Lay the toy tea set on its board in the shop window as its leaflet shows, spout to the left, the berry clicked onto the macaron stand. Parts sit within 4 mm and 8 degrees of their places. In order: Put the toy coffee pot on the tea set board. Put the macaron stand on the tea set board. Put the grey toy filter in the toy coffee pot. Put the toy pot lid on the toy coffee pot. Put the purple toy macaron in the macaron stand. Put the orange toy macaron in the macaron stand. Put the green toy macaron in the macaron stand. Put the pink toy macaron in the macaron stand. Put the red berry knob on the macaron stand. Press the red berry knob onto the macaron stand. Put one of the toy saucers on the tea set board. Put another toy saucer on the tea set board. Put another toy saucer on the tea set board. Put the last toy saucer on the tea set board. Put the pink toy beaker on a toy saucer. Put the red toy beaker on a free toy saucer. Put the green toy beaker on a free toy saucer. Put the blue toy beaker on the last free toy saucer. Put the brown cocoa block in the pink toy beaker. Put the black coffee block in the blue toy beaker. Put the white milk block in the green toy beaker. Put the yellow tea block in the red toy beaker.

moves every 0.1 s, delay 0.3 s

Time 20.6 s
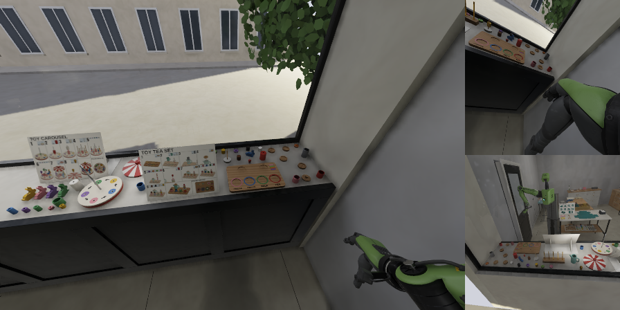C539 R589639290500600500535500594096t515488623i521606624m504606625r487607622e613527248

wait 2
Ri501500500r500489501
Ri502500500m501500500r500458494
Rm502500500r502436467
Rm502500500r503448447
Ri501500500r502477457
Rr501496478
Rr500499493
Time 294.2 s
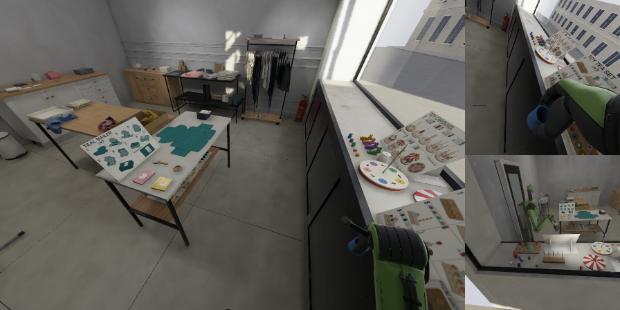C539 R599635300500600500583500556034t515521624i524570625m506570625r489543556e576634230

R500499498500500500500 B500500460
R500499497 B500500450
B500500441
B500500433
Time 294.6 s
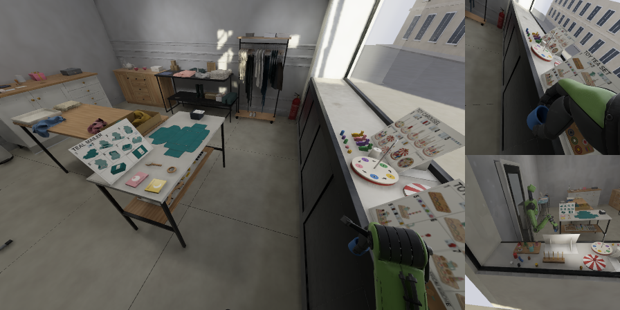C539 R599635299500600500583500556034t515521624i524570625m506570625r489543556e576634228

B500500427
R500500499 B500500422
B500500419
B500500417
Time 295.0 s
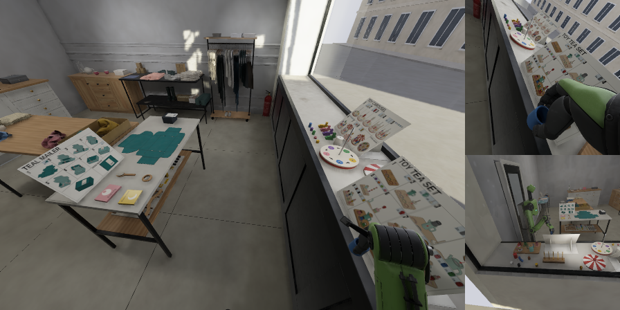C539 R599635299500600500583500556034t515521624i524570625m506570625r489543556e576634230

B500500417
B500500418
B500500422
B500500427
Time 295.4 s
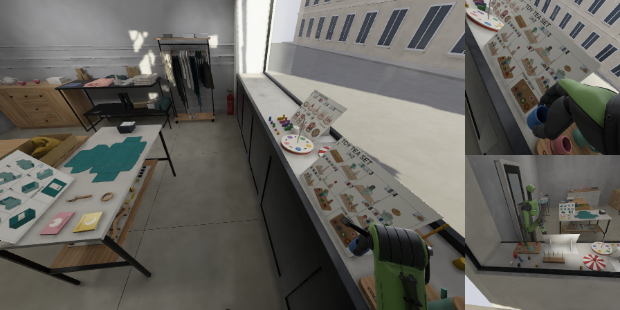C539 R599635299500600500583500556034t515521624i524570625m506570625r489543556e575634231

B500500434
B500500442
B500500451
B500500461
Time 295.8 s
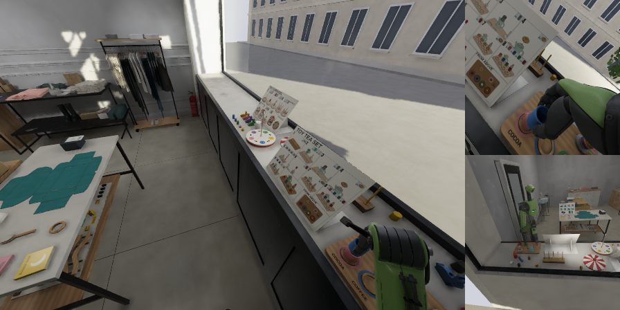C539 R599635299500600500583500556034t515521624i524570625m506570625r489543556e576634231

B500500472
R500499501 B500500484
hold
R499500501
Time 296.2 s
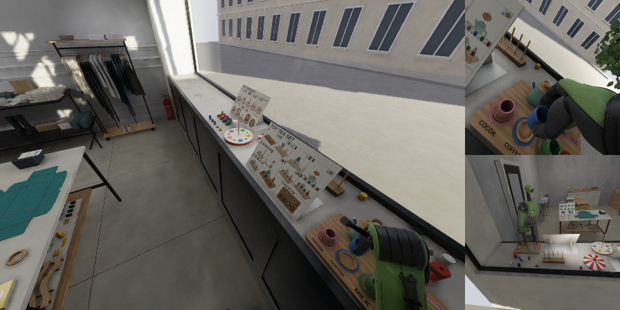C539 R599635299500600500583500556034t515521624i524570625m506570625r489543556e576634229

hold
R500500500
hold
hold
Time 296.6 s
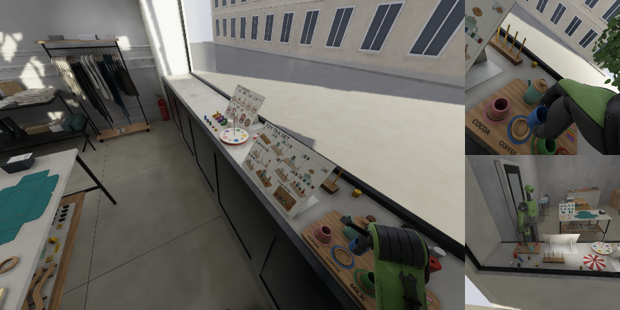C539 R599635299500600500583500556034t515521624i524570625m506570625r489543556e576634229

hold
R499509501500499500500
R499518501500497500500
R499527501500496500500
R499531502500495500500
R499530502500495500500
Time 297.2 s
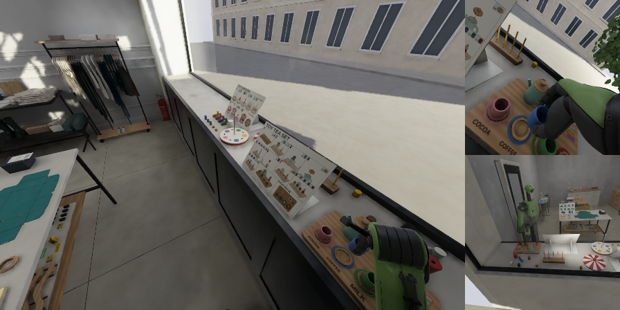C539 R599636300500600500582500557034t515521624i524570625m506570625r489543556e576634228

R499525502501496500500
R500518501501498500500
R500512500500498500500
R500509500
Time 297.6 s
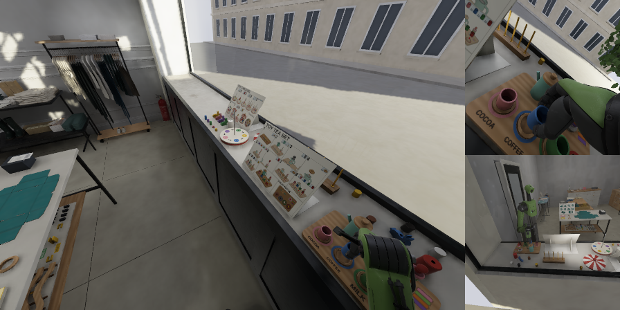C539 R598649301500600499578500563034t515521624i524570625m506570625r489543556e571637220

R499508500500499500500
R499505500
hold
R500500500
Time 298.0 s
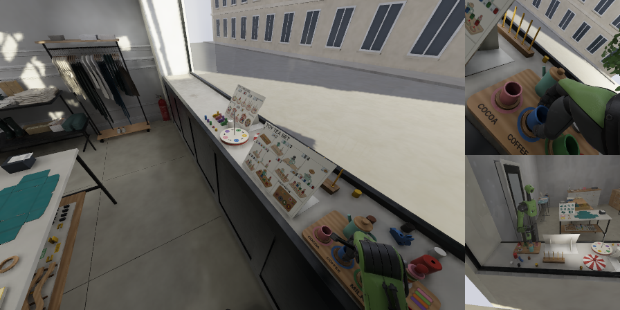C539 R599654301500600500577500564034t515521624i524570625m506570625r489543556e569637218

hold
Rt502511498i500494499m499495499
Rt501504500i500498500m500498500
Rt500499500i500501500m500501500
Rt499498500i499502500m501502500
Rt500497500i499503500m500504500
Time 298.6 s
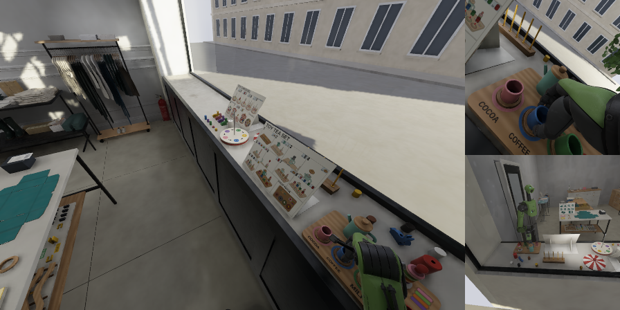C539 R598655301500600500576500565034t515521624i524570626m506570625r489543556e569637218

Rt500496500i500504500m500504500
Rt500495500i500507500m500506500r500498504
Rt500498500r500499505
Rr500500506
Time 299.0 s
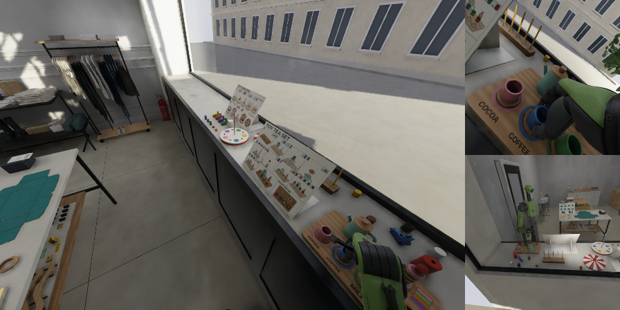C539 R598655301500600500576500565040t515518625i524573626m506574626r489543556e569637218

Ri500501500r501499506
hold
Rr501499503
R500498501
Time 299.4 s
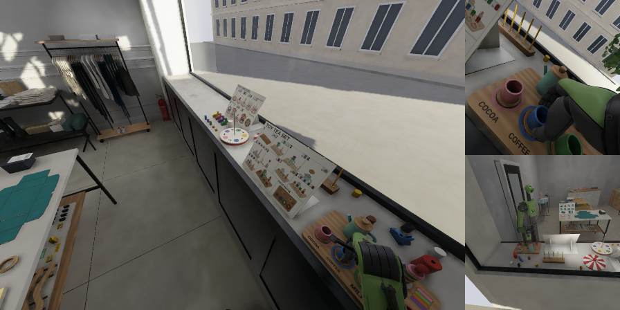C539 R598655301500600500576500565049t515515625i524579626m506579626r489542561e569637218

R500491500500501500500r500500501
R500481501500503500500
R503468502500505500500
R508459505500507500500
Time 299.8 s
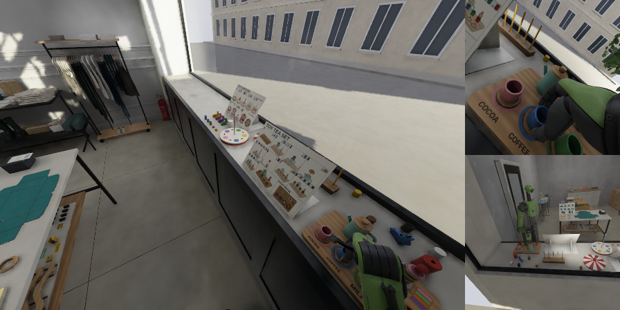C539 R598655301500600500576500565049t515515625i524579626m506579626r490541565e569637218

R516455511500509500500
R524455516500510500500
R532462521500510500500
R539470525500509500500
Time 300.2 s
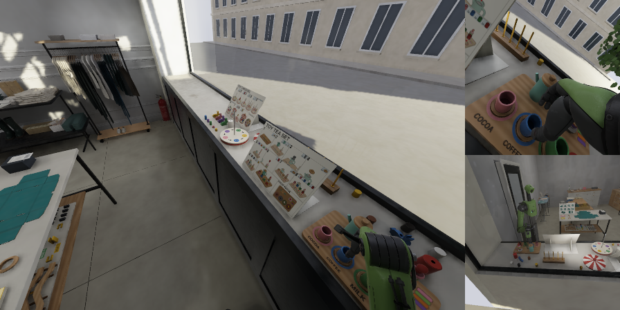C539 R600643302500600500580500559049t515515625i524579626m506579626r490540566e574635225

R543486528500507500500
R545499530500504500500
R545508531500502499500
R545511532
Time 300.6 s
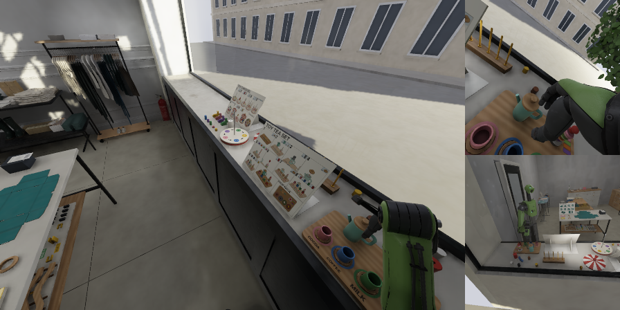C539 R612628310500600500588500548049t515515625i524579626m506579626r490540566e583627242

R545513532501499499500
R544515531501498499500
R539524527501497499500
R531534522501496499500
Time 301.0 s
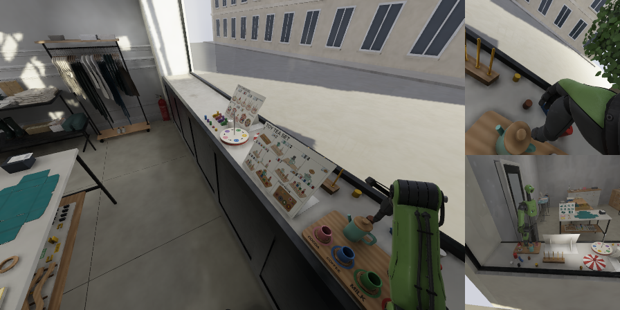C539 R633630325499600499590501544049t515515625i524579626m506579626r490540566e589616255

R518539512
R508538505501497499500
R501531500
R500522499
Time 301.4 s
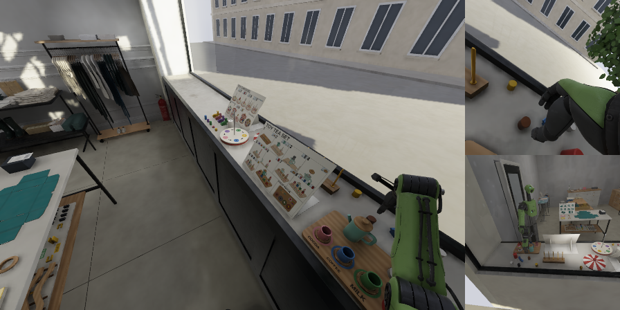C539 R647640335499600499588501547049t515515625i524579626m506579626r490540566e590610261

R500512499
R500506500500499500500
hold
hold
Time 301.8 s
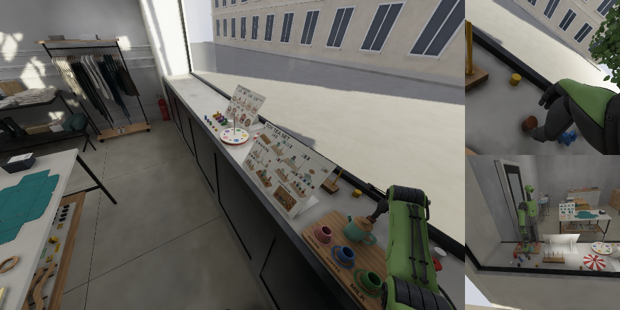C539 R649651336500600500587500549049t515515625i524579626m506579626r490540566e589612260

hold
R500510500t500503500i500498500m500498500
R500520500500498500500t501508499i500496499m500496499r500500499
R499523500t500503500i500498500m500498500r500499500
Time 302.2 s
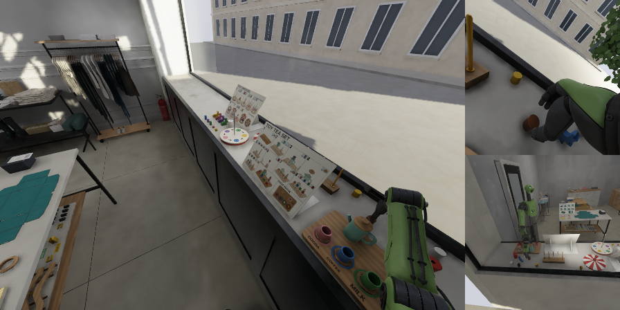C539 R648652336500600500587500550049t515515625i524579626m506579626r490540566e589612260

R500517500t500507499i500496499m500496499r500500499
R500510500t500498500i500500501m500500501r500500501
R500504500501499499500i499500500
Ri500501500m500501500
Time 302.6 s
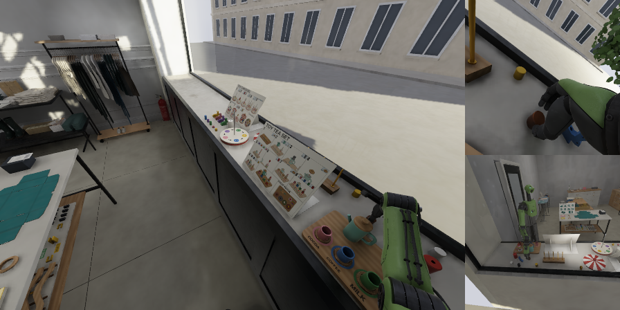C539 R648659336500600500586500551041t515520624i524576625m506576625r490540565e588613260

R500500499500500500500t500498500
hold
hold
Rt500504500i500496500m500496500
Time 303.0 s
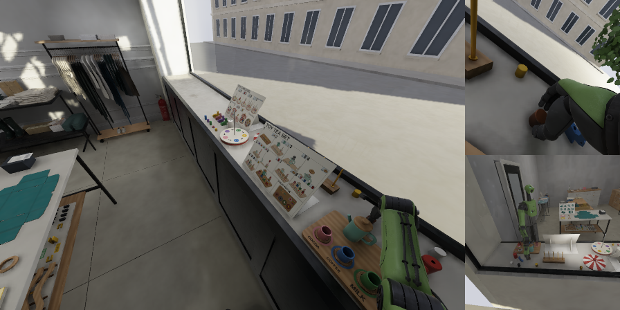C539 R648661336500600500585499552042t515519624i523575625m506576625r490540566e588614260

Rt500505500i500495500
Rm500496500
Rt500504500i500495500m500496500
Rt500503500i500496500m500496500
Rt500503500i500495500m500496500
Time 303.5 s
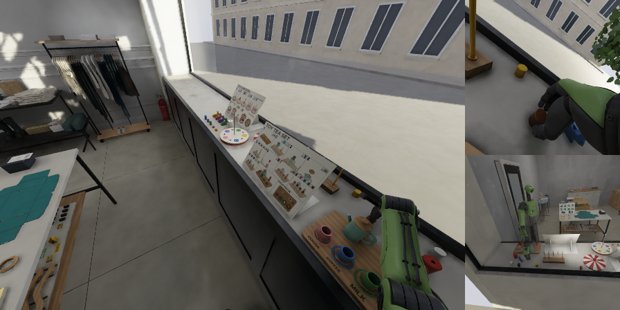C539 R648661336500600500586500552037t515521624i524572625m506573625r490540566e588614260

Rt500504500i500495500m500496500
Rt500499500i499500500m500495500
Ri500501500m500498500
Rt500505499i500497499r500500499
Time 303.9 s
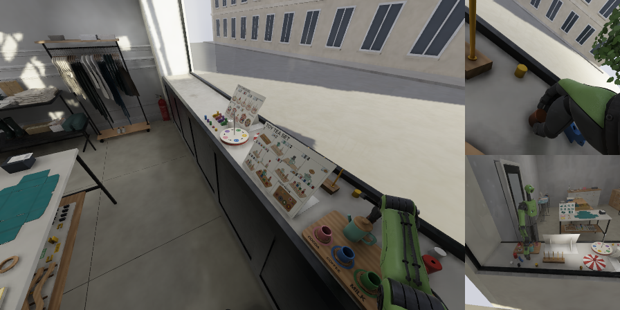C539 R648661336500600500586500552029t515524624i524568625m506568625r490540566e588614260

Rt500512498i500494499m500498499r500500497
Rt500508498i500496499m500499499
R500499500t501507499m500498499r500500497
R500492500t501508498i499496499m500496498r500500497
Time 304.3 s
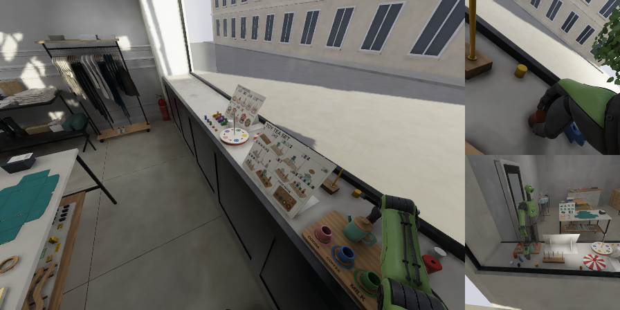C539 R649661336500600500586500552028t515523624i524567625m506566625r490540566e588614260

R499483500500501500500i499495499
R497472499500502500500t501509498r500500497
R492465498500502500500i499494499r500500497
R483460496t501510498
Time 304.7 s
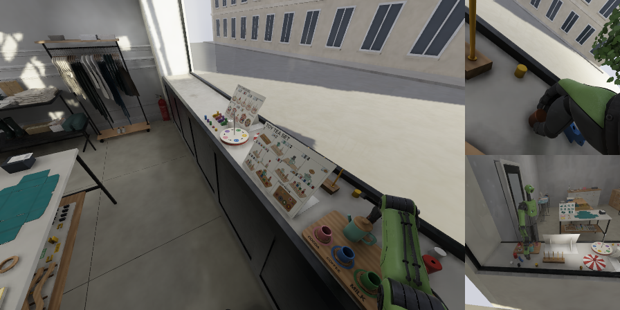C539 R648660336500600500586500552026t515526624i524566625m506567625r490540562e588614260

R473460493t501511498m500495499r500501497
R466462491500499500500t502512497i499493498
R462465490499497501500t502513497m499494498
R460466490499496501500r499501499
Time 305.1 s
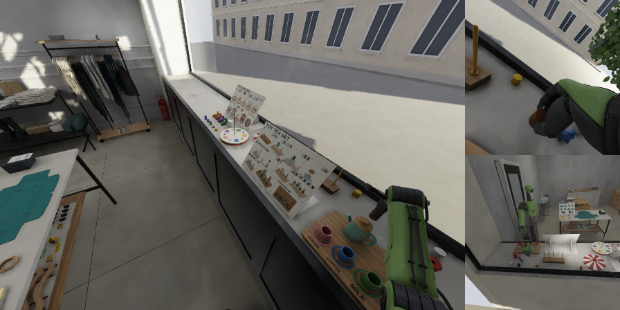C539 R645647335500600500587499550025t515526624i524566626m507566625r490540559e589614258

R459468491499494501500
R456477490499492500500r500502499
R452488488499490501500
R452505488499489501500
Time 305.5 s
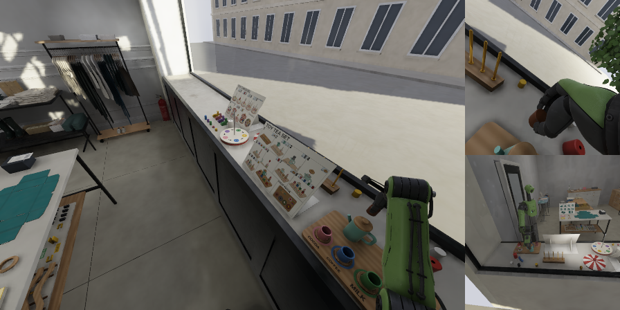C539 R631631331501600501585499552025t515526624i524565625m506566625r490542556e586618256

R453518489500487501500
R456527489500486501500
R458527490500486501500
R464524491500488501500
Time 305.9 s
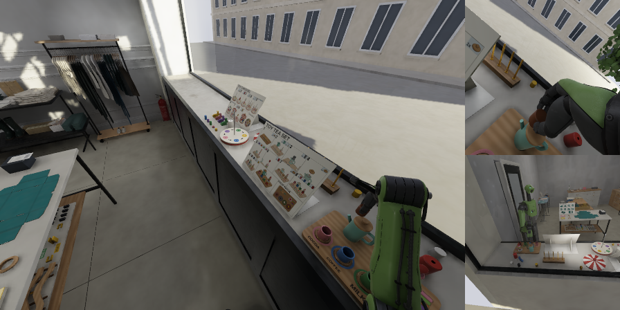C539 R610627325501600500576499565025t516526624i524566625m506566625r490544555e577626252

R469520493500489501500
R477515495500491500500
R484510497500494500500
R491506499
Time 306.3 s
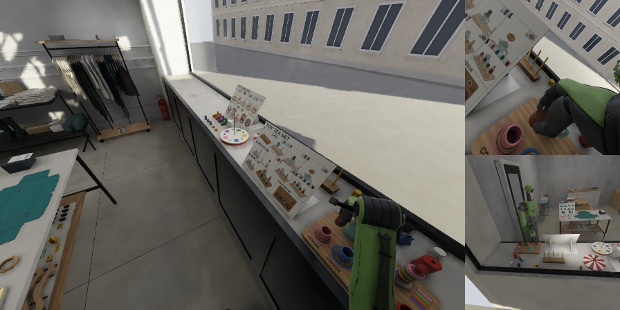C539 R596636321500600500565499576025t516526624i524566625m506566625r490544555e568633246

R496502500499499501500
hold
R499500500
hold
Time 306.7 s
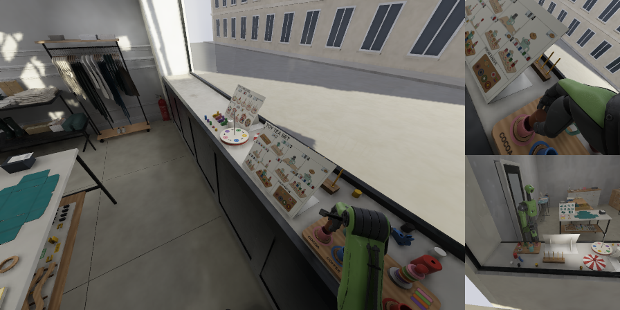C539 R589641320500600501557499582025t516526624i524566625m506566625r490544555e562636242

hold
R500505500
R500510501501499500500
R500513501
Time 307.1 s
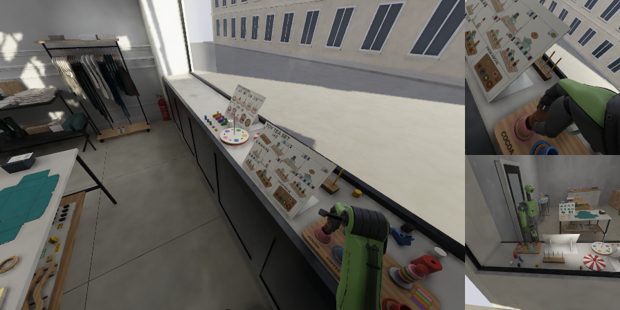C539 R588641319500600500557500582025t516526624i524566625m506566625r490544555e562636242

R500514500500499500500
R500514500500499500500t500512497m501496499
R500514500
R500509500
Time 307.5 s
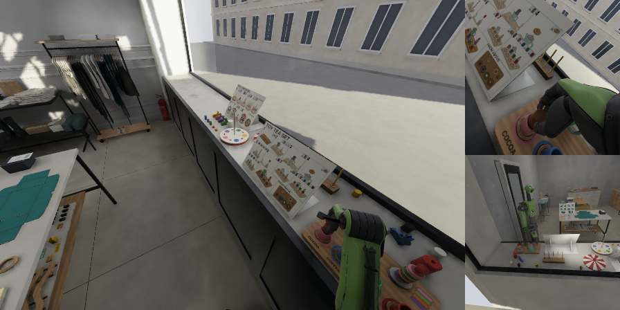C539 R588645320500600500557500582025t516526624i524565625m506566625r490544555e561637240

hold
hold
R499500500t501509498i499494498
Rt500503500i500498500m500499500
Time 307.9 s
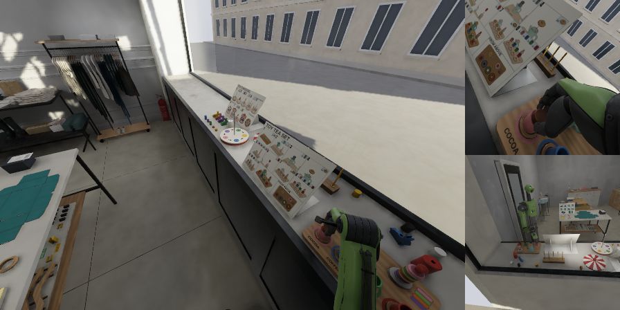C539 R588650320500600500556500583025t515526624i524565625m507566625r490544555e560638237

Rt500499500i500501500m500501500
Rt500498500i500503500m500502500
Rt500497500i500504500m500504500
Rt500496500i500504500m500504500
Rt500494500i500508500m500507500r500498504
